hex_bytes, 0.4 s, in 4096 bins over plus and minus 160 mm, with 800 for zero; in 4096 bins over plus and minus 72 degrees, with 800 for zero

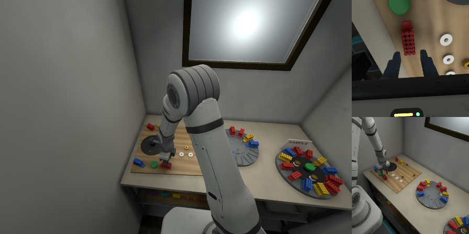R -45 716 416, 1 100 0, 27 0 96, 37. Base. Camera 807, 0 67 74, 100 0 0

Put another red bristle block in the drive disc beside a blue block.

8637DA83A7FC8077D8AAE800800800
